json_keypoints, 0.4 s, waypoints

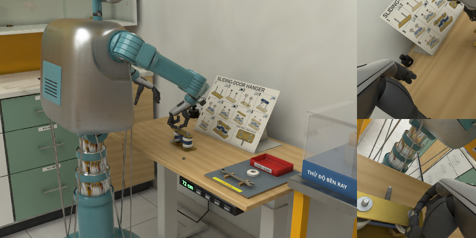R 417 -62 69, 0 0 -100, -85 52 0, 2, tips 18 34 106, 19 57 108, 7 45 63. L 418 199 143, 0 0 -100, -93 36 0, 96, tips 15 12 123, 21 -106 124, 4 -106 125. Base. Camera -779 -1623 749, 58 76 -31, 79 -61 0
{"right": {"points": [416.5, -62.1, 189.4, 425.9, -67.4, 69.4, 407.3, -56.0, 69.4], "thumb": [17.9, 34.1, 105.9], "index": [18.5, 57.4, 108.0], "middle": [6.8, 44.5, 62.8]}, "left": {"points": [417.5, 198.8, 262.7, 363.5, 219.7, 142.6, 471.9, 178.3, 142.7], "thumb": [15.1, 12.0, 123.1], "index": [21.2, -105.7, 124.2], "middle": [4.1, -106.2, 125.3]}, "base": [0.0, 0.0, 0.000]}

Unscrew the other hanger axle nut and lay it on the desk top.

{"right": {"points": [415.4, -61.0, 209.3, 425.1, -61.1, 89.3, 405.1, -62.0, 89.3], "thumb": [17.7, 37.0, 104.0], "index": [19.5, 52.7, 105.4], "middle": [6.8, 44.6, 62.8]}, "left": {"points": [417.2, 198.9, 262.8, 363.3, 219.7, 142.7, 471.6, 178.2, 142.9]}, "base": [-0.2, 0.0, 0.000]}
